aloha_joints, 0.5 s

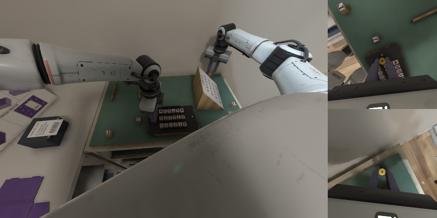R joints 70 57 -69 46 -108 80 -131, 533 -611 41, 7 -14 -99, -88 -48 0, 23. L joints 104 -13 -116 78 -69 66 134, 389 -121 65, -1 0 -100, 77 -63 0, 25. Torso joints 355. Base. Head -28 55. Camera 134 -34 512, 50 -27 -82, -48 -88 0
[1.807, -0.234, -2.020, 1.356, -1.202, 1.145, 2.340, 0.19, 1.224, 0.990, -1.196, 0.795, -1.883, 1.397, -2.278, 0.18, 0.355, 0.000, 0.000, 0.000, -0.496, 0.963]

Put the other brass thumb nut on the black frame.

[1.814, -0.238, -2.023, 1.364, -1.209, 1.141, 2.353, 0.12, 1.232, 1.380, -1.136, 1.452, -1.759, 1.580, -2.205, 0.11, 0.355, 0.000, 0.000, 0.000, -0.494, 0.963]
